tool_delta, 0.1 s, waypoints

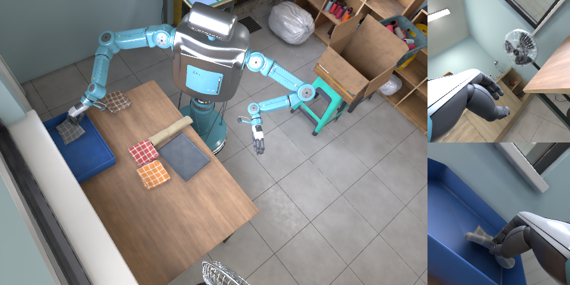R -541 1432 859, -25 95 -18, -76 -30 -57, 0, tips 14 34 125, 20 49 125, 5 50 126. L 423 1391 741, 12 77 -63, -14 64 75, 28, tips 15 -25 125, 21 -68 125, 4 -68 125. Base. Camera 1505, 12 87 48, 99 -13 0

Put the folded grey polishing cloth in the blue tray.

R499497503503500500500t504526490i500485494m500493496 L500500500500500500501t500501500i500500500m500500500 B500500500
